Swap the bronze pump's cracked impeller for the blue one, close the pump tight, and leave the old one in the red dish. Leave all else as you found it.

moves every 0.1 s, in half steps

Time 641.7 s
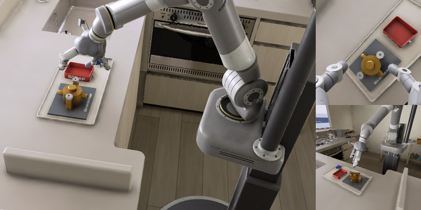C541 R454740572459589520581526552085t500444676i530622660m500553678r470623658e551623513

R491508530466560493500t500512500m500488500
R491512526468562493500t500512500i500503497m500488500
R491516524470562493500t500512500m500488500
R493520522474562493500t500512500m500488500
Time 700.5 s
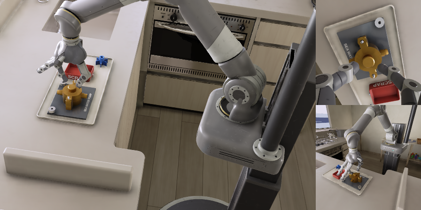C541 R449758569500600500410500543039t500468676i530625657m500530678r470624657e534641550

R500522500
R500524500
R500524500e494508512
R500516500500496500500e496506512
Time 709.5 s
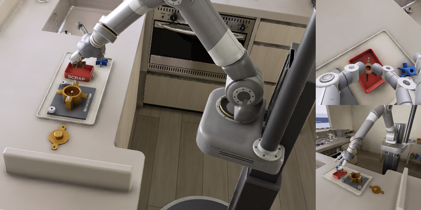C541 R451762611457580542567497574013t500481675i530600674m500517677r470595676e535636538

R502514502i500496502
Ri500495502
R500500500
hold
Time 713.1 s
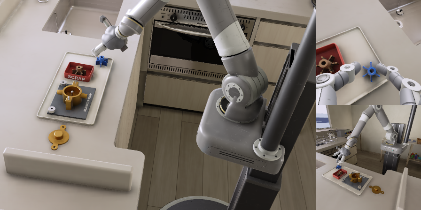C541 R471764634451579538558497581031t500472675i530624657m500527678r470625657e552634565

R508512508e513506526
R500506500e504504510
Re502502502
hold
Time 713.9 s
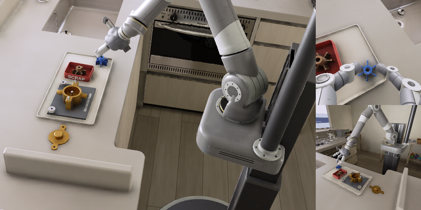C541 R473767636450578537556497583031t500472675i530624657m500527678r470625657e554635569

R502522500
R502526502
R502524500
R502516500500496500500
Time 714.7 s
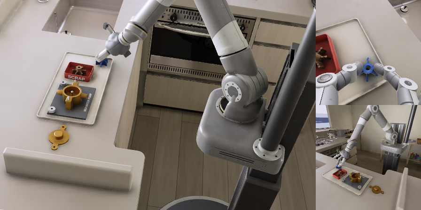C541 R473773636449578536555497583019t500478676i530624657m500520678r470625657e550639571

R500500500t500511495i500495504m500481491r500495505
Rt500523488i500493506m500464479r500493506
Rt500530484i500490508m500456473r500493506
Ri500493505m500458475r500492506
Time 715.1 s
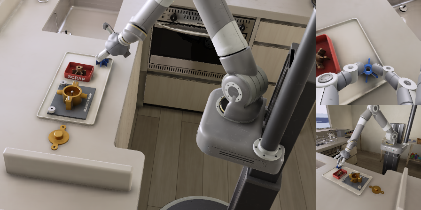C541 R473774636450578537556497583014t500479674i530615666m500517676r470619662e549639570

R500494500t500530485i500496503m500458475r500492506
R500486498i500498501r500492506
R500466496t500529486m500457475r500492505
R498446488500498500500i500501499r500492505
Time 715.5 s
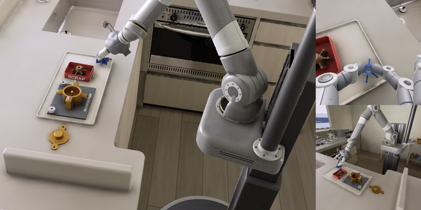C541 R473770635450578537556497583014t500480674i530605672m500517676r470610669e552637569

R489434460
R477434431500496500500r500493504
R467446409
R466460401500496500500
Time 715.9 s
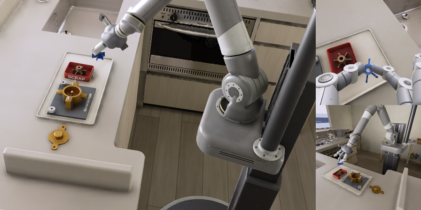C541 R468756622449578536554497584014t500480674i530604673m500517676r470602673e556628557

R468474401500496500500i500504497r500496502
R468482405
R468490407500496498500
R468494407r500498501
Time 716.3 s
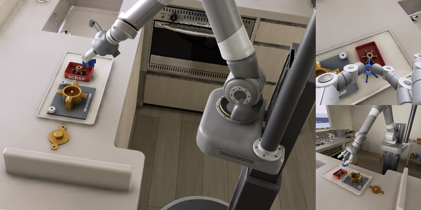C541 R461752600448578534552497585014t500480674i530602674m500517676r470598675e552624540

R471500409500498500500
R468504407500496500500
R469510409500496500500e482506437
R471520411500498500500
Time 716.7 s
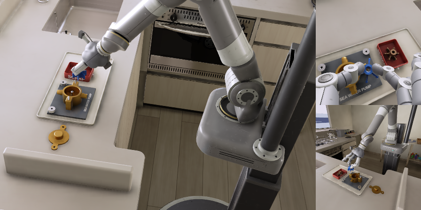C541 R455752581447578533550497587014t500480674i530602674m500517676r470597676e548624524

R473530415500496500500
R482526447
R495518482
hold
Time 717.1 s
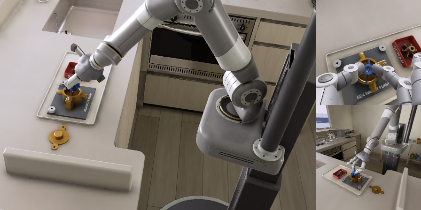C541 R451758569447578532549497587014t500480674i530602674m500517676r470597676e543628515

hold
R498500498
hold
hold
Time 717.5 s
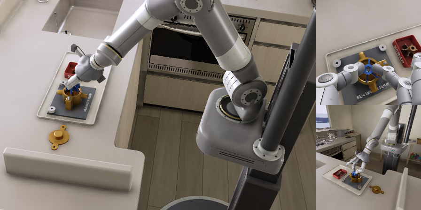C541 R451758569447578532548497587014t500480674i530602674m500517676r470597676e543628515

R498504502498500500500
R496510500
R496520500498500502500
R498526502498500502500
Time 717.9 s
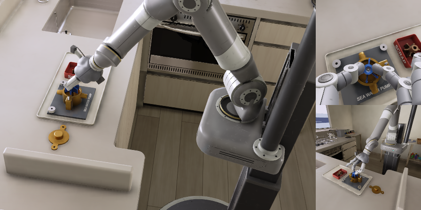C541 R450760569446578531549498587014t500480674i530602674m500517676r470597676e541629517

R500528500
R500526500
R500520498
R500510500
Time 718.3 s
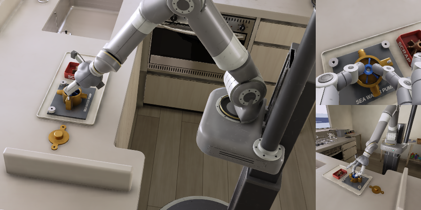C541 R450766569446578531549499587014t500480674i530602674m500517676r470597676e538631519

hold
R500502500
hold
hold
Rt500520491i500504498m500471486r500499500
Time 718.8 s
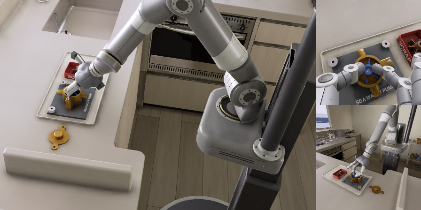C541 R450766569446578531548499587014t500480674i530602674m500517676r470597676e537632519

Rt500505499i500501499m500492498r500499500
R500500500t500499500i500501500m500501500r500501500
R500494500t500499500i500499501r500501500
R500486496
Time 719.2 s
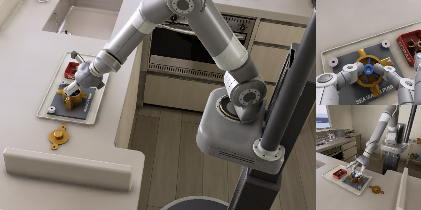C541 R450765569446578531548499587019t500478675i530603673m500520677r470598676e538631519

R497470478t500499499m500500499
R496462456502492494500t500491500i500508495m500508500r500511494
R491472430511470478500t500491501i500512492m500509501r500519488
R487484416519450461500t500491502i500518487m500507501r500520487
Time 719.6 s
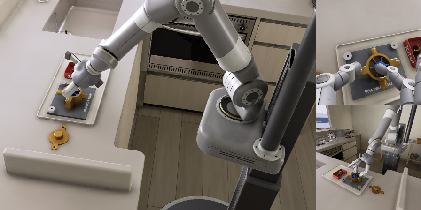C541 R449759557451583527534489594032t500472675i530609669m500528677r470610669e542628512

R487494414518436453500i500511492m500504501r500516488
R489500418516430451500i500509493r500511491
R489504422512426454500i500508493
R487510418508422456500
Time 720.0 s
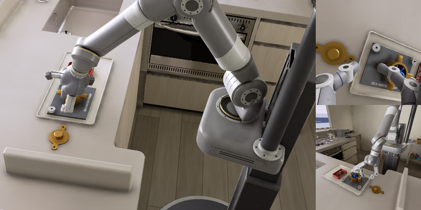C541 R447760539471594516474476594038t500469676i530621661m500530678r470623658e541629514

R487518418502422458500r500502498
R489526424499422462500i500505496
R489534432495424466500
R492540444491432470500
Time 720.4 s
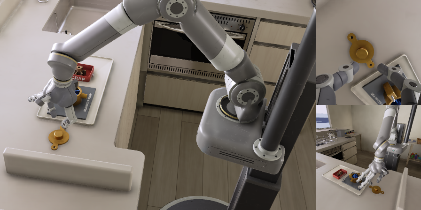C541 R445766522493600505422491562038t500468676i530624657m500530678r470624657e531637520

R495536468491452478500i500501499
R498526490494472488500
R500512498496488496500
hold
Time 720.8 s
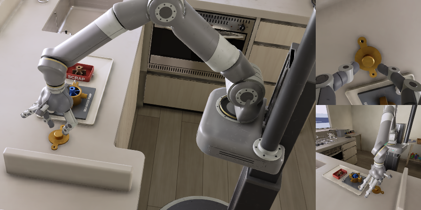C541 R444771519500600500411500546038t500468676i530625657m500530678r470624657e525644524

hold
R500504500
R500508502
R500516502
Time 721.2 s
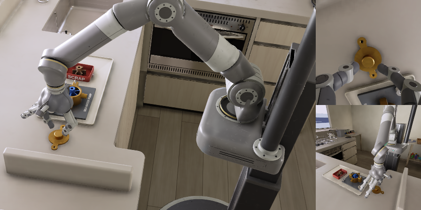C541 R444772519500600500411500546038t500468676i530625657m500530678r470624657e524644524

R500522500500498500500
R502526500
R500524500
R500516500500498500500
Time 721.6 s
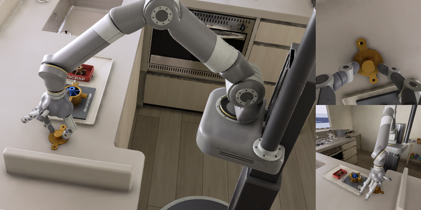C541 R444778519500600500411500545038t500468676i530625657m500530678r470624657e522647524

R500508500500496500500t500504500m500497500
R500504500500500500500t500505500m500490500
R500502500500504500500t500505500
Rt500505500m500496500
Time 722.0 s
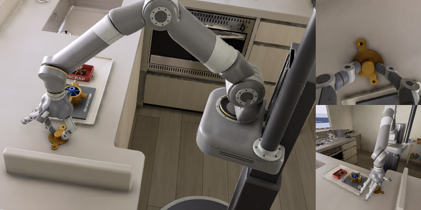C541 R444778519500600500411500546029t500472676i530625657m500524678r470624657e522648524

Rt500506498i500499501m500493497r500499501
Rt500519493i500495504m500474489r500495505
Rt500529487i500493506m500457477r500493506
Rt500532484i500493506m500453473r500493506
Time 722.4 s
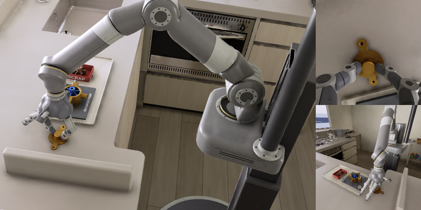C541 R444779519500600500411500546025t500474675i530620661m500522677r470620661e522648524

R502494500t500533485i500492506m500453473r500492506
R502482504t500532485i500492506r500492506
R501452516i500492506r500492506
R503426534i500492505r500492505
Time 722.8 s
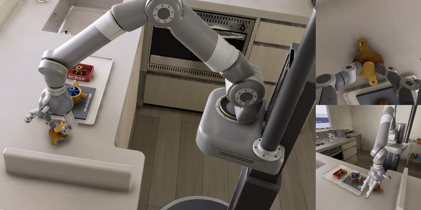C541 R445772522500600500411500546024t500475675i530611668m500522677r470611668e524645525

R506420562500498500500i500492505r500492505
R509430586500498500500i500493505r500493504
R508446600i500492504r500493504
R510458606500498500500i500495503r500494503
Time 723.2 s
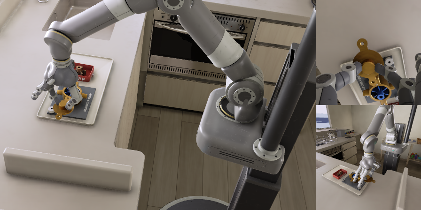C541 R446758541500600500411500545024t500475675i530602674m500522677r470602673e531638532

R510470608i500500499r500495503
R510480608i500498501r500496502
R508494604500498500500
R507508590
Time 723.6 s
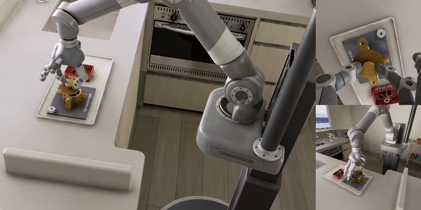C541 R449755564500600500410500543024t500475675i530599675m500522677r470598675e533638542

R504514556
R503514522i500498500r500498500
hold
hold
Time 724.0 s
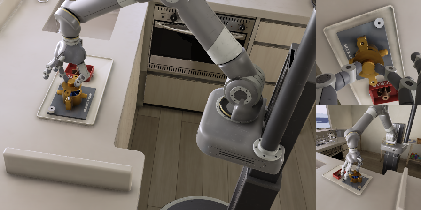C541 R449757569500600500410500543024t500475675i530597675m500522677r470595676e532640545

Ri500498501r500499501
hold
R500500500
R500502500502496500500
R502506498502492500500
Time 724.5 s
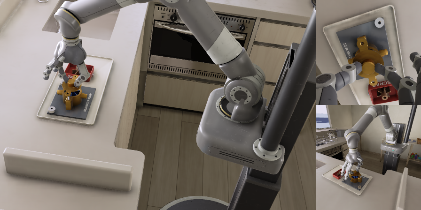C541 R449758569500600501409500541024t500475675i530595676m500522677r470595677e532640545

R502514498
R502520500500496502500
R500522500
R500520500
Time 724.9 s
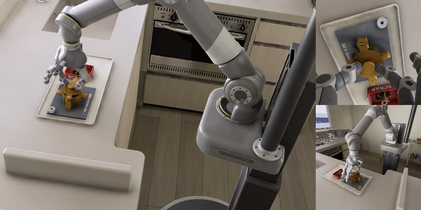C541 R449763569499600501408499539024t500475675i530595676m500522677r470595677e531641546

R500514498
R500508500
R500502500
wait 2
Rt500516494m500474489
Rt500499500m500499500
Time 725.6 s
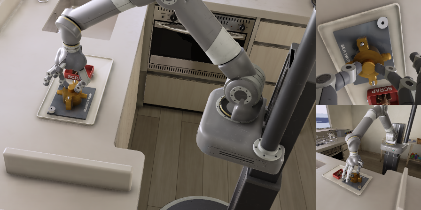C541 R449764569499600501408499539025t500475675i530595676m500523677r470595677e531642546

Rt500498500m500501500
Rt500497500m500502500
R500502500t500497500m500503500
Rt500497500m500503500
Rt500497500
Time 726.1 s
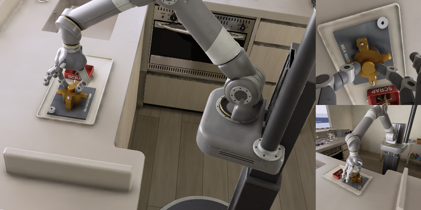C541 R449764569499600501408499539032t500471675i530595676m500527678r470595677e531642546

Rt500497500
Rt500497500
Rt500497500
R500498500
R500494500
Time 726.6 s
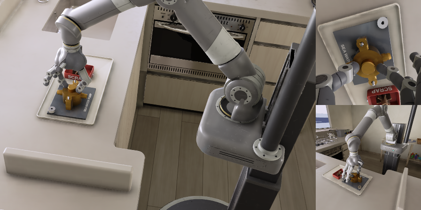C541 R449764569499600501408499539036t500468675i530595676m500528678r470595677e531642546

R500484500t500500501i500529481m500495499r500530481
R500472500t500510498i500524485m500482494r500525485
R487468486500496500500t500500501i500525483m500498500r500526482
R469470463500492498500t500510498i500506495m500488496r500506495
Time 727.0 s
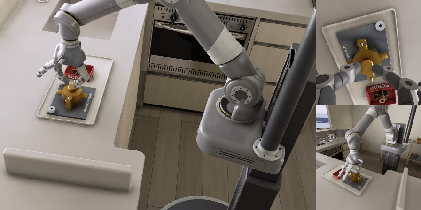C541 R447758567499600501407499537023t500472675i530620660m500519675r470622660e532641545

R452486442500488498500t500498501i500506495m500510503r500505496
R441508432500486500500t500498501r500504496
R444530438500486500500r500503497
R456550454500488500500r500505496
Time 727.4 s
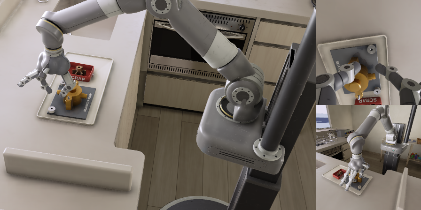C541 R435761553500600501404500527032t500471675i530624657m500526677r470620661e524647540

R473554469498492500500m500502501r500503497
R487540486498494500500r500503497
R498522496r500505496
R500508500
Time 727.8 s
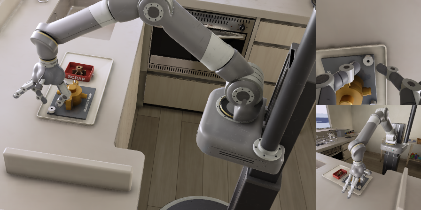C541 R433769550500600500403501524034t500470676i530624657m500528678r470621661e519654539

Rr500505496
Rr500504496
Rr500502498
R500502500r500501499
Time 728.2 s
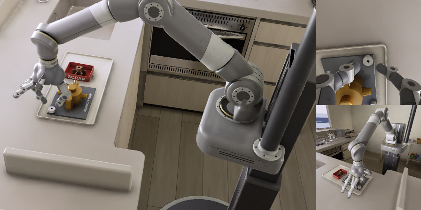C541 R433769550500600500403500524034t500470676i530624657m500528678r470625657e519654539

R500504498
R500510498
R500520498
R500526500
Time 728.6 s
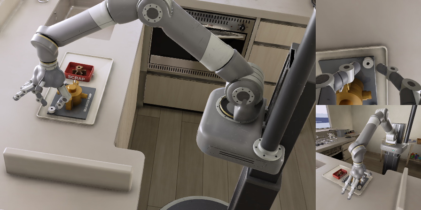C541 R433773550500600500403500524034t500470676i530624657m500528678r470625657e519655539

R500526500
R500520500500498500500
R500510500502494500500
R500506500t500508500m500495500
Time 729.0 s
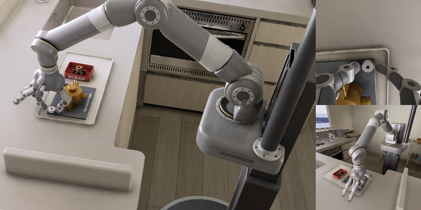C541 R433776550500600500402500521034t500470676i530624657m500527678r470625657e517657540

R500504500500502500500t500509500
Rt500504500m500494500
R500500502500502500500t500501500m500494500
Rt500505498m500492497r500499501
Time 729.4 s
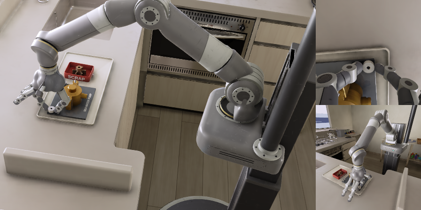C541 R433777550500600500403500523023t500475676i530624657m500522679r470625657e517657539

Rt500518493i500495504m500474488r500495504
Rt500530486i500493506m500460477r500493506
R502496500t500532484i500492506m500456474r500493506
R502492500t500532484i500492506m500456474r500492506
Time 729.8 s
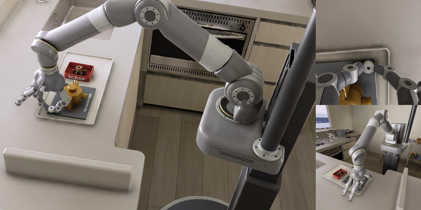C541 R433776550500600500403500523018t500479674i530617663m500520677r470618662e517657539

R500478500t500531485i500492506m500455474r500492506
R502460500500496500500i500492505r500492506
R504452502500470500500i500492505m500455473r500492505
R506460502500432500500i500492505r500492505
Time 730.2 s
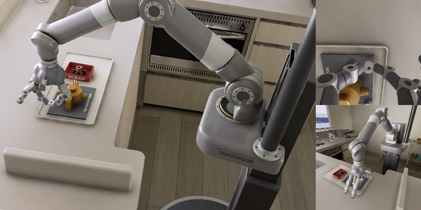C541 R433768550500600500400500506018t500479674i530608669m500520677r470609669e520653540

R508470506500408500500i500492505r500492505e519486533
R510474506500402500500i500492504r500492504
R514474507500402500500i500492504
R516474505500402500500i500492504r500496502
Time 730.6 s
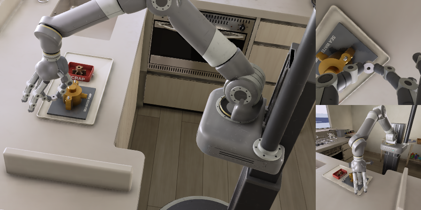C541 R436762551499600500423500436018t500479674i530599674m500520677r470599674e524650546

R518480507500402498500i500495503r500495502
R518482509500402498500
R522484509500402500500
R524486509500402500500
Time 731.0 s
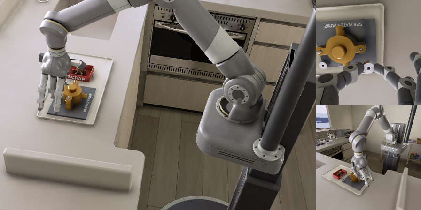C541 R441758553500600500489500401018t500479674i530595676m500520677r470596676e529647552

R526490511500402500500
R525494513500402500500
R524498511500404500500
R524504509500410498500
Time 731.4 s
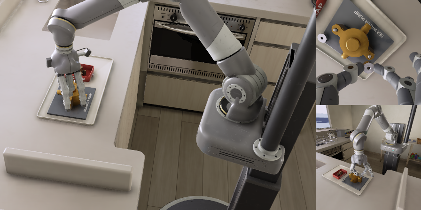C541 R446757555500600500560500420018t500479674i530595676m500520677r470595676e535644559

R518506507500426498500
R508508504500450500500
R504506502500474500500
R502502500500492500500
